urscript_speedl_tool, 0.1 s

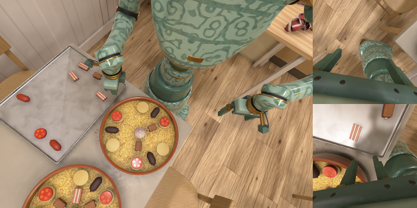R -73 673 320, 1 100 -1, 7 1 100, 39. L 425 628 205, -1 100 1, -99 -1 12, 110. Base. Camera 1518, 14 93 35, 99 -15 0

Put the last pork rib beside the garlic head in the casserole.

speedl(in_tool([0.172, 0.132, 0.060, 0.02, 0.00, 0.47]), a=5) # right
rq_move(165) # right
speedl(in_tool([0.000, 0.000, 0.000, 0.00, 0.00, 0.00]), a=5) # left
rq_move(0) # left
set_base([0.000, 0.000, 0.00])
